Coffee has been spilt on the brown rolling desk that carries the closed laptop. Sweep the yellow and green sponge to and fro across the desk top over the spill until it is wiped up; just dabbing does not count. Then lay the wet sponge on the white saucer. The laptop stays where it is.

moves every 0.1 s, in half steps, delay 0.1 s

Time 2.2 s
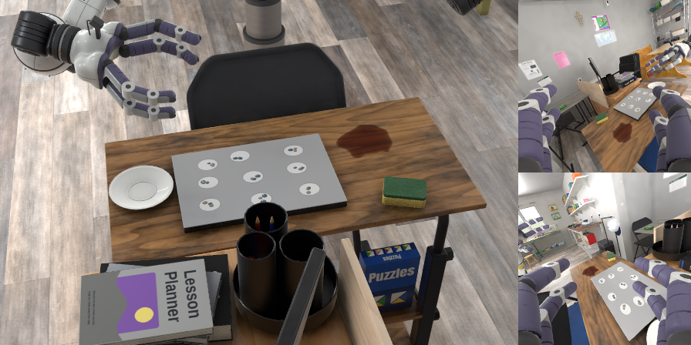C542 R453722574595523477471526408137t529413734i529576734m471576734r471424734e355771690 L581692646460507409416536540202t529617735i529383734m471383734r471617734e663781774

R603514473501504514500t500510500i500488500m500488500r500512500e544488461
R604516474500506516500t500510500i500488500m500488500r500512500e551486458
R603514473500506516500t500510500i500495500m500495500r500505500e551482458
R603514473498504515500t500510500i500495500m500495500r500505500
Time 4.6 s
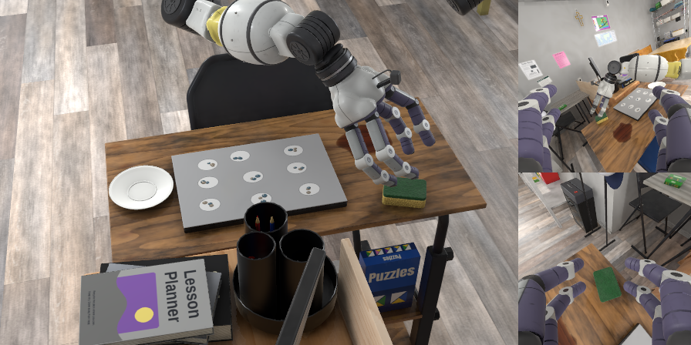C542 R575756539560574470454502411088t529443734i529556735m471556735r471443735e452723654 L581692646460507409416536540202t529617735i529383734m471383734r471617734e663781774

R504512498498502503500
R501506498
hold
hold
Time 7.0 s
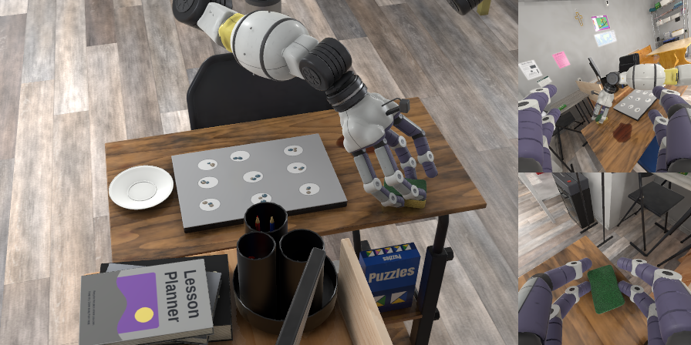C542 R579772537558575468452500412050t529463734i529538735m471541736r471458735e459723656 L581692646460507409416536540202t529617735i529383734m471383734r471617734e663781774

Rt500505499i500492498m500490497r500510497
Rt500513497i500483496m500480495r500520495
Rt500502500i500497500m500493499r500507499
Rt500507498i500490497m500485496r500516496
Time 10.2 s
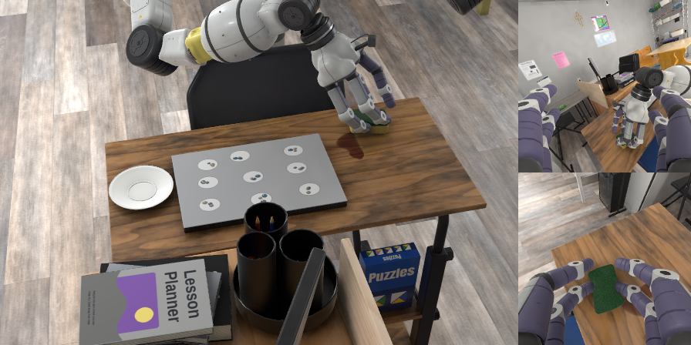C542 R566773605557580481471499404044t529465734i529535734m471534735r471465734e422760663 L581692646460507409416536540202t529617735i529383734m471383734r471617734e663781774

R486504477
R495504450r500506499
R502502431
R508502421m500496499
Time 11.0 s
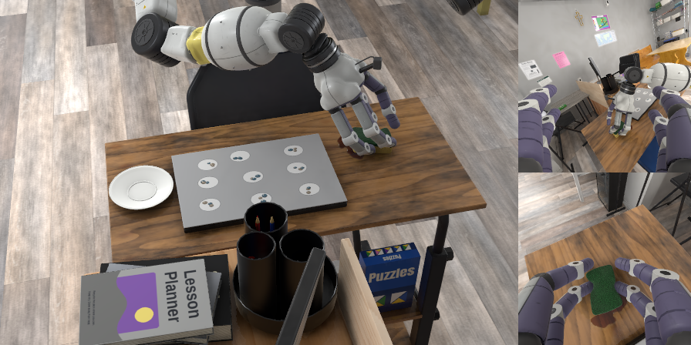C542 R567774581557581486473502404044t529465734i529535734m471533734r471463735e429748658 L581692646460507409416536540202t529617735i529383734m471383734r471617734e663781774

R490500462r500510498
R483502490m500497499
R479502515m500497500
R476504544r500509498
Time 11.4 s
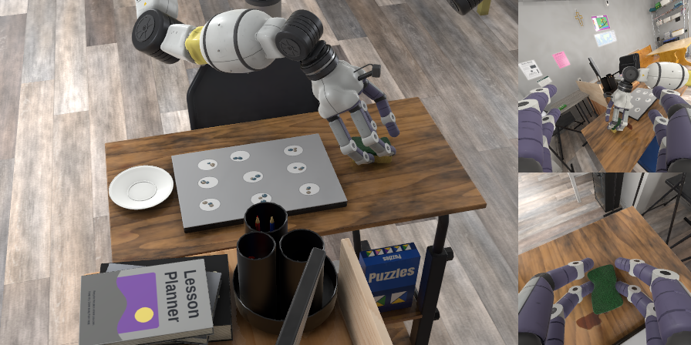C542 R564774576557580484472501404044t529465734i529535734m471536734r471466735e428746657 L581692646460507409416536540202t529617735i529383734m471383734r471617734e663781774

R475504564
R479504578
R480504588m500493498r500506498
R480504584r500505498
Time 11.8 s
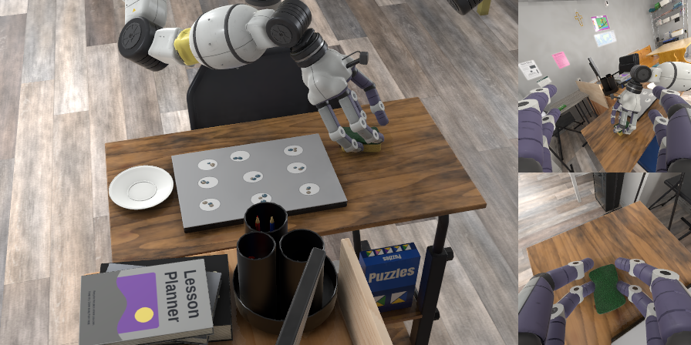C542 R559773591557580481471499404045t529465734i529535734m471538735r471467734e417754660 L581692646460507409416536540202t529617735i529383734m471383734r471617734e663781774

R478504575m500492498
R477506554m500492498r500504498
R479504532m500491498r500504499
R481504505r500504499
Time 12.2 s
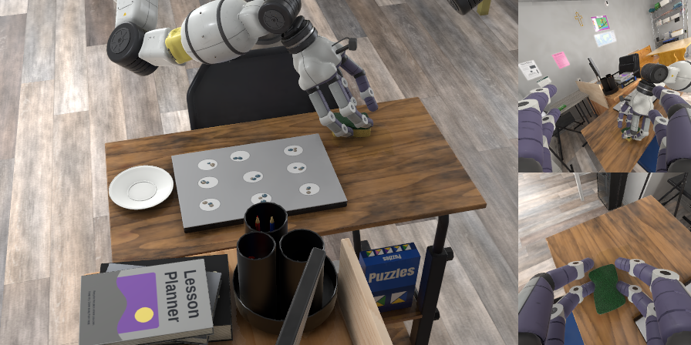C542 R555774602557580481471498404045t529465734i529535734m471537735r471467734e409757662 L581692646460507409416536540202t529617735i529383734m471383734r471617734e663781774

R486504480m500491498r500504499
R496504453r500504499
R501504433m500493498
R508502421
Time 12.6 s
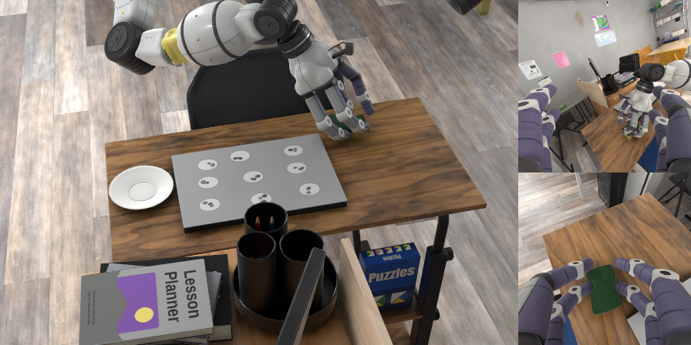C542 R553774596557580483472500404045t529465734i529535734m471533734r471463735e410756661 L581692647460507409416536540202t529617735i529383734m471383734r471617734e663781774

R514502415m500495499r500508498
R516502416m500496499
R515502429m500497499
R509502447m500497500r500509498
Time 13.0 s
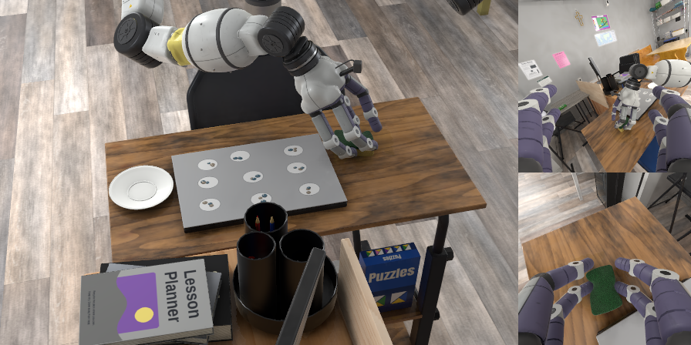C542 R556774579557581486473502404045t529465734i529535734m471532734r471463735e418747657 L581692646460507409416536540202t529617735i529383734m471383734r471617734e663781774

R506502466m500498500
R503502483r500509498
Rr500509498
R501502498m500497500r500509498
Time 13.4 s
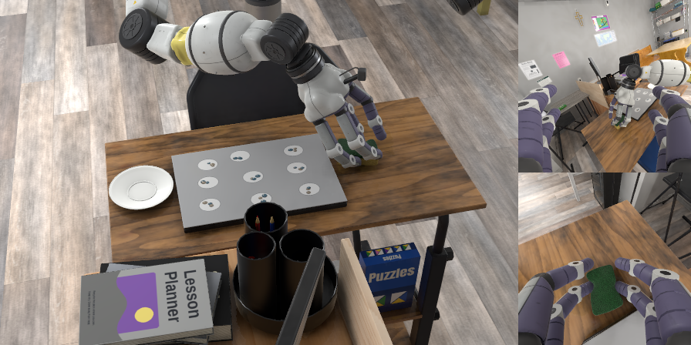C542 R557774572557581485472502404045t529465734i529535734m471534734r471464735e422743655 L581692646460507409416536540202t529617735i529383734m471383734r471617734e663781774

Rm500498500r500510498
hold
hold
hold
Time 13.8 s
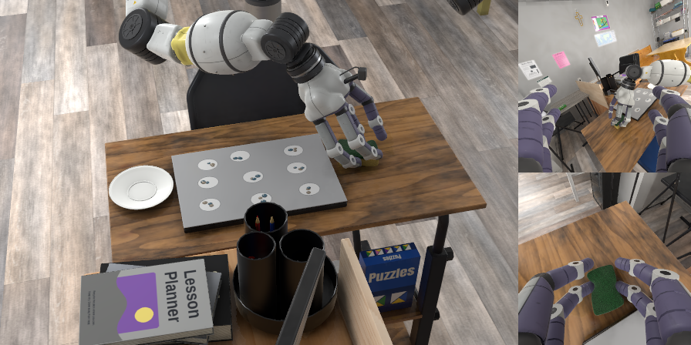C542 R558774572557580484472501404045t529465734i529535734m471535735r471465734e422744655 L581692647460507409416536540202t529617735i529383734m471383734r471617734e663781774

R500490500m500496499
R497476501
R487454499
R474438496
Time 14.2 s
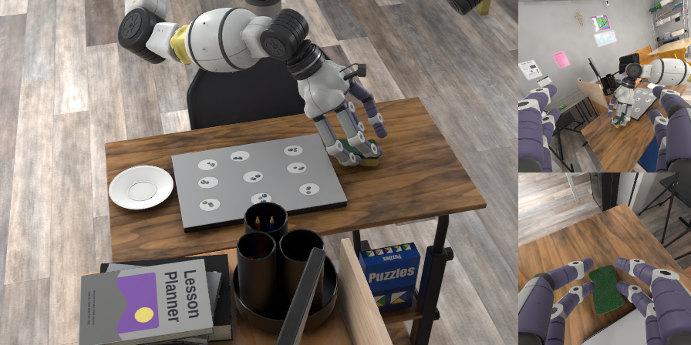C542 R557771572557580483472500404045t529465734i529535734m471537735r471467734e421743655 L581692646460507409416536540202t529617735i529383734m471383734r471617734e663781774

R452434490500506500500m500494498r500506498
R431446487502514501500r500506499e457486493
R411466481503518502500m500493498r500505499e444498499
R402484481503520502500
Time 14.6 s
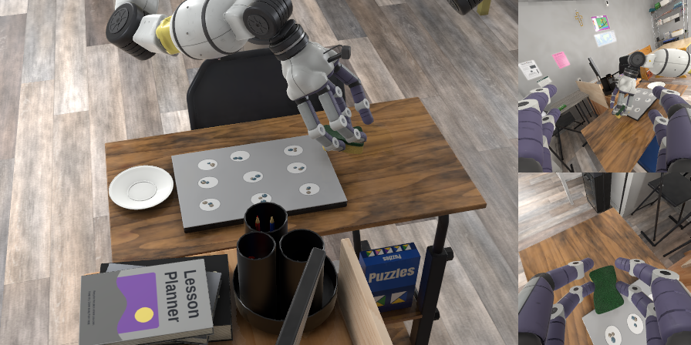C542 R542757569555581478463500407045t529465734i529535734m471536735r471466735e411738653 L581692647460507409416536540202t529617735i529383734m471383734r471617734e663781774

R399496479503524502500
R399500479503526502500
R399502479505526503500m500493498r500505498e437508511
R399502479505528503500e443508513
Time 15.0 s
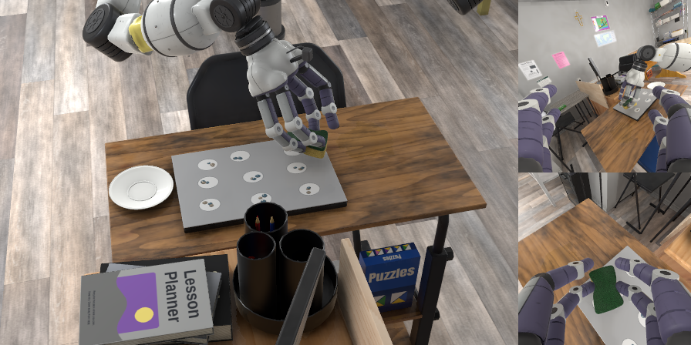C542 R523757564550581470448501415045t529465734i529535734m471536735r471466735e399739654 L581692647460507409416536540202t529617735i529383734m471383734r471617734e663781774

R396502479504530505500m500492498
R397502480504532505500
R400502480505532503500m500493499
R403502479505532503500e456498511
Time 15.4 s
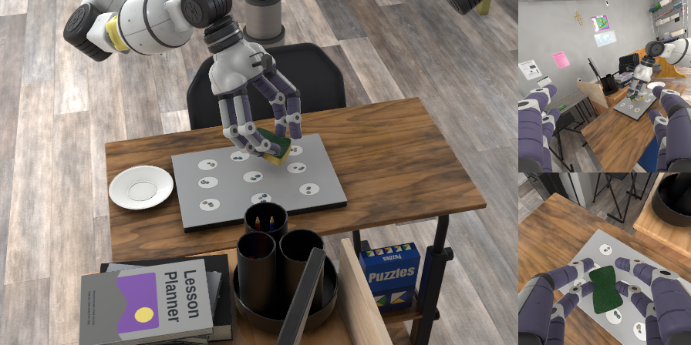C542 R501757560541583462430502429045t529465734i529535734m471535734r471465735e386741657 L581692646460507409416536540202t529617735i529383734m471383734r471617734e663781774

R399500479504534505500e461498511
R403502479504532505500e464494509
R403502479504532505500e464492509
R400500477504534505500e464490509
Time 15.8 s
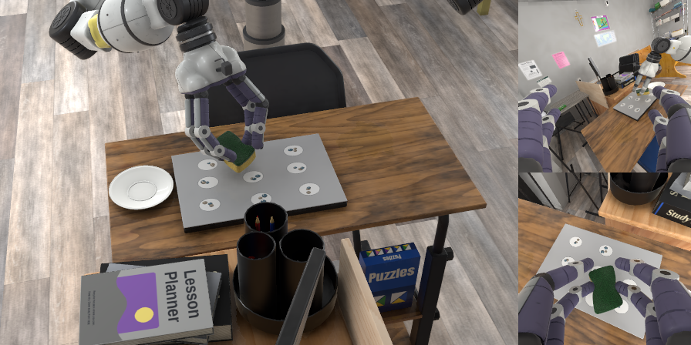C542 R478757555529585456414503448045t529465734i529535734m471535735r471465735e376741660 L581692647460507409416536540202t529617735i529383734m471383734r471617734e663781774

R401500478504532505500e467490508
R400500477504530505500e466490510
R401504478504526505500e468490511
R399504479502526504500e465490512
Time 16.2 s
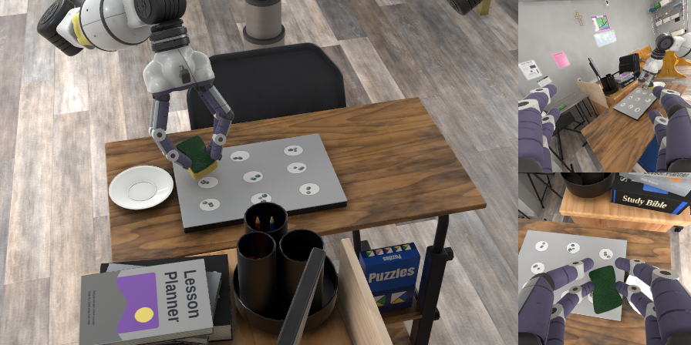C542 R456757550517586453405503470045t529465734i529535734m471535735r471465735e368739663 L581692646460507409416536540202t529617735i529383734m471383734r471617734e663781774

R401508478502524504500e464492513
R406516478502522504500e468496514
R418524481502520504500e473500514
R431530487500518504500e478504513
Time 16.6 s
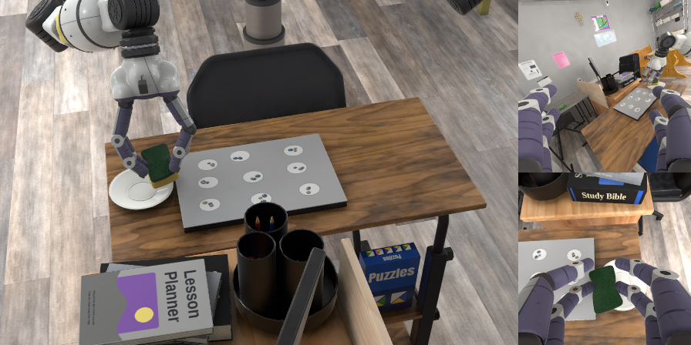C542 R435760545508588452401502486045t529465734i529535734m471535735r471465735e360737666 L581692646460507409416536540202t529617735i529383734m471383734r471617734e663781774

R452528490500514504500
R474522493501510503500
R490512497m500495498
hold
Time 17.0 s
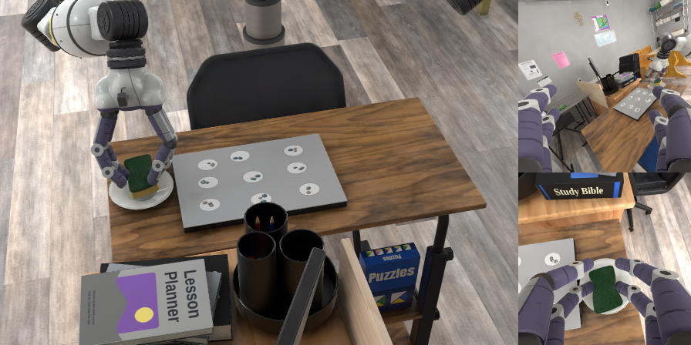C542 R425765543503588453400501495045t529465734i529535734m471535735r471465735e356738668 L581692646460507409416536540202t529617735i529383734m471383734r471617734e663781774

hold
Rm500495499
hold
R502502501
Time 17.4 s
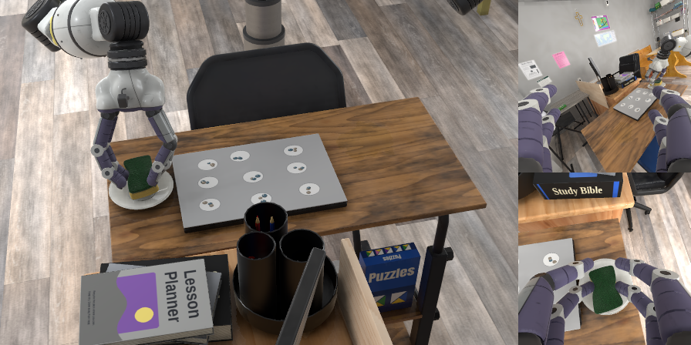C542 R425765543502588452400500495045t529465734i529535734m471535734r471465735e356738668 L581692646460507409416536540202t529617735i529383734m471383734r471617734e663781774

R502508501
R502518501m500494499
R500522500
R500520500
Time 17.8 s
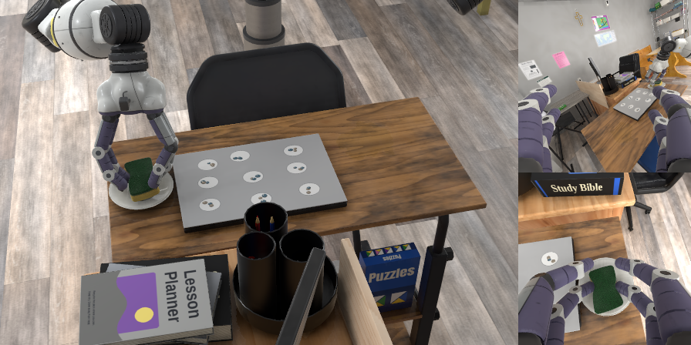C542 R426768543502588453400500495045t529465734i529535734m471535735r471465735e356739668 L581692646460507409416536540202t529617735i529383734m471383734r471617734e663781774

R502510501
R502504501
hold
hold
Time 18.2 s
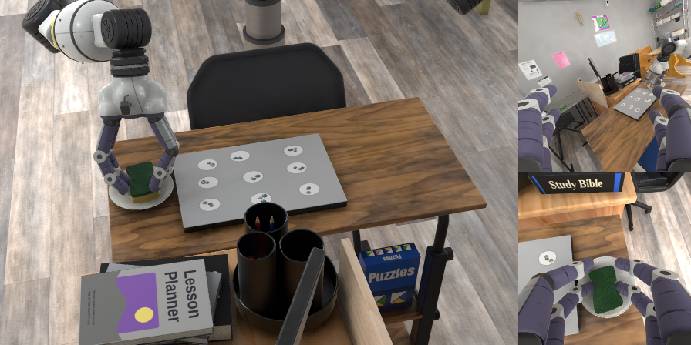C542 R426770543502588452400500495045t529465734i529535734m471535735r471465735e356740669 L581692646460507409416536540202t529617735i529383734m471383734r471617734e663781774

Rt500488500i500512500m500507499r500492498
Rt500478500i500522500m500521499r500479498
Rm500523499r500477498
Rm500519499r500481499
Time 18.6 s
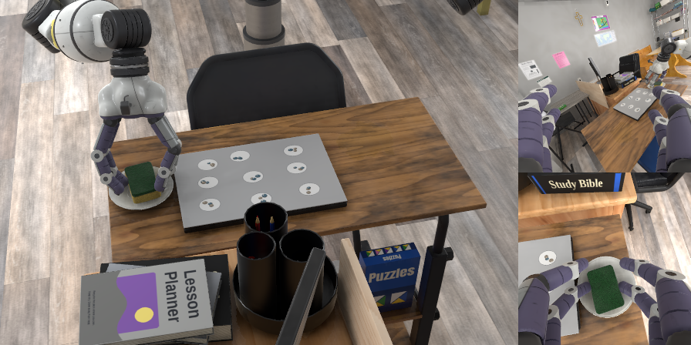C542 R426770543502588452400500495075t529449734i529550735m471548734r471452733e356740669 L581692646460507409416536540202t529617735i529383734m471383734r471617734e663781774

Rm500506500r500494501
Rm500500501r500500502
R500494500m500497501r500503502
R499482502
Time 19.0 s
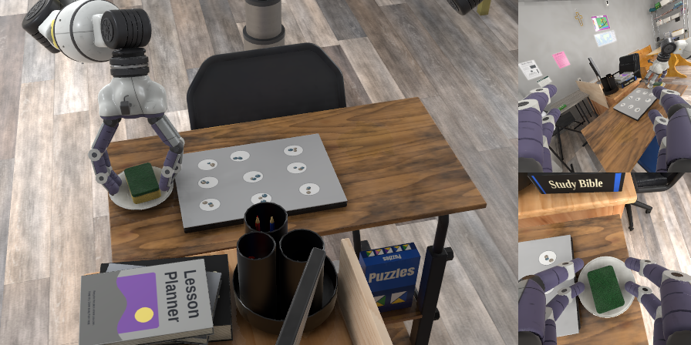C542 R426770543502588453400500495088t529443734i529557734m471559734r471441734e356740669 L581692646460507409416536540202t529617735i529383734m471383734r471617734e663781774

R497464505
R493444508
R484428511e495474492
R467420515e486470496
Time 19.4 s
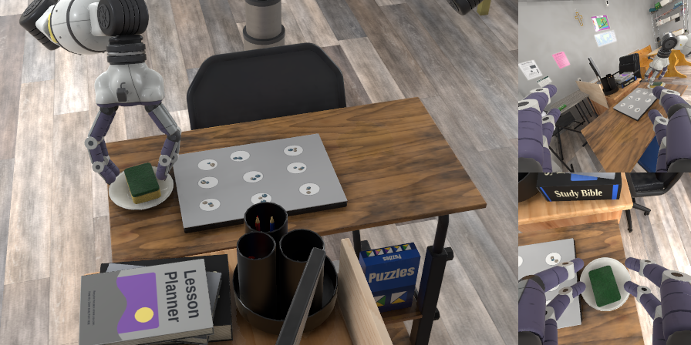C542 R425760544502588452400500495088t529443734i529557734m471557735r471442735e355737668 L581692646460507409416536540202t529617735i529383734m471383734r471617734e663781774

R451420519e473466502
R435426519e464466509
R432436520
R436450517
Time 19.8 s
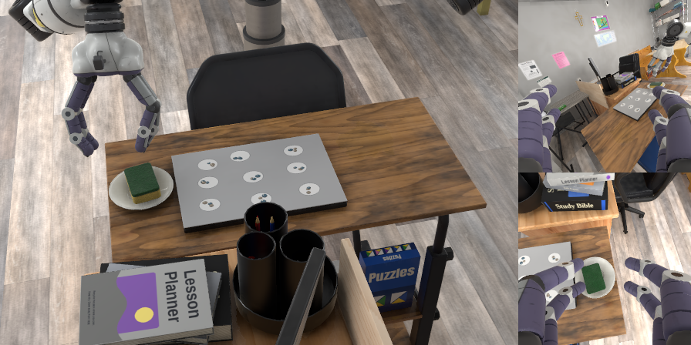C542 R413744549502588452400500495088t529443734i529557734m471557735r471442735e350731669 L581692646460507409416536540202t529617735i529383734m471383734r471617734e663781774

R450464514
R467476508
R481486505
R492494502
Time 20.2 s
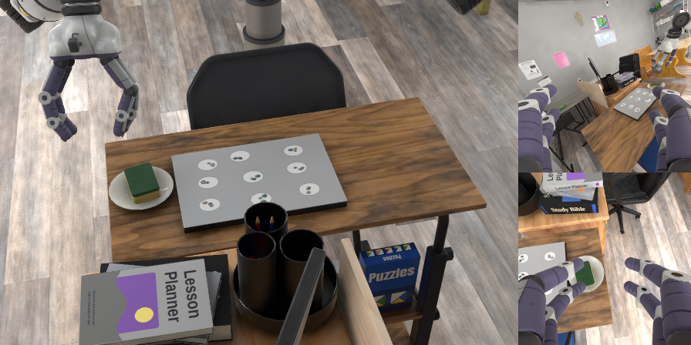C542 R404736552503588452400500495088t529443734i529557734m471557735r471443735e343726672 L581692646460507409416536540202t529617735i529383734m471383734r471617734e663781774

hold
hold
hold
hold
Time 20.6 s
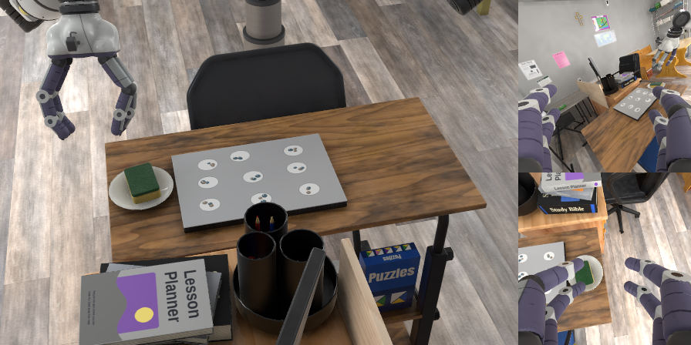C542 R403736552502588453400500495088t529443734i529557734m471557735r471443735e343726672 L581692646460507409416536540202t529617735i529383734m471383734r471617734e663781774

hold
hold
hold
hold
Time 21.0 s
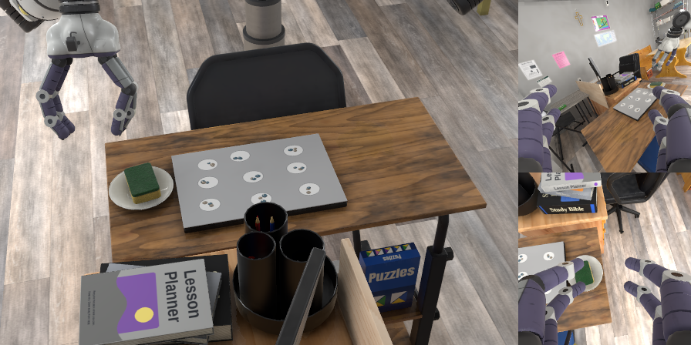C542 R403736552502588453400500495088t529443734i529557734m471557735r471443735e343726672 L581692646460507409416536540202t529617735i529383734m471383734r471617734e663781774

hold
hold
hold
hold
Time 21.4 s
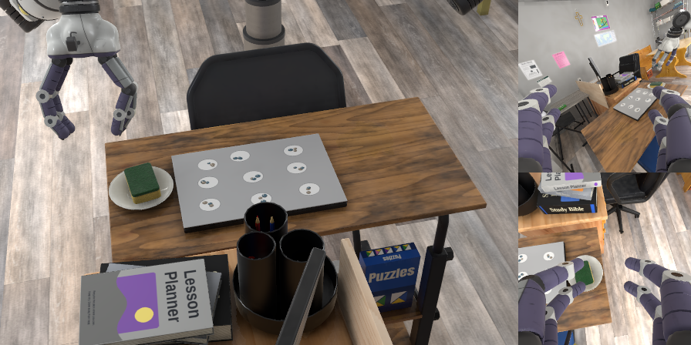C542 R403736552502588453400500495088t529443734i529557734m471557735r471443735e343726672 L581692646460507409416536540202t529617735i529383734m471383734r471617734e663781774

hold
hold
hold
hold
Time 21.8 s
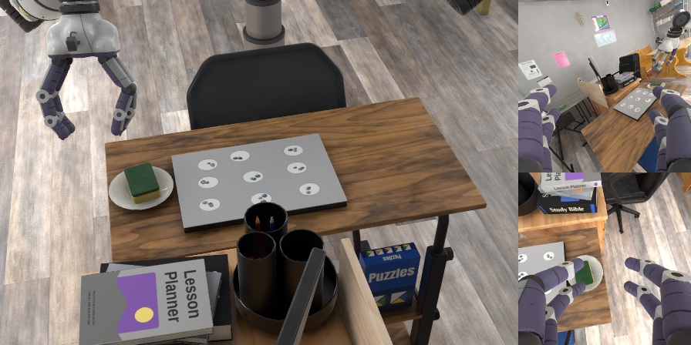C542 R403736552502588453400500495088t529443734i529557734m471557735r471443735e343726672 L581692646460507409416536540202t529617735i529383734m471383734r471617734e663781774

done
